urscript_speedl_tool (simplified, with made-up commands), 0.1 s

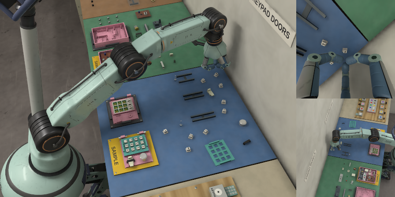R 235 883 964, 15 99 8, 89 -17 43, 7, tips 0 -14 129, 8 5 127, -9 5 127. Base. Camera 936, -5 74 67, 100 6 0

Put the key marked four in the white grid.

speedl(in_tool([-0.001, 0.000, 0.063, 0.04, 0.06, 0.29]), a=5)
rq_move(216)
set_thumb([0.000, 0.000, 0.000])
set_index([0.000, 0.000, 0.000])
set_middle([0.000, 0.000, 0.000])
set_base([0.000, 0.000, 0.00])
